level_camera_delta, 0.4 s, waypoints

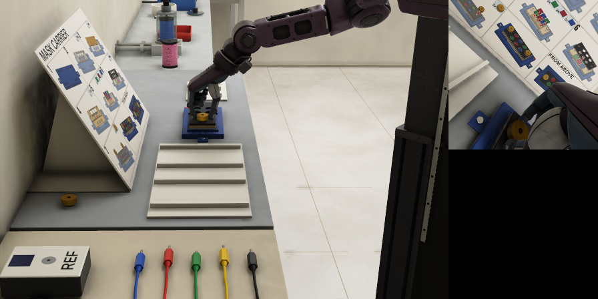R -44 476 1344, 0 100 0, -100 0 -3, 13, tips 14 22 105, 12 57 106, 5 37 61, -8 35 55, -18 33 50. Base. Camera 522, 0 38 92, 100 -1 0

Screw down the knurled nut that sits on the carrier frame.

R500500500499501501503t486499500i512500500m500500500r500500500l500500500 B500500500
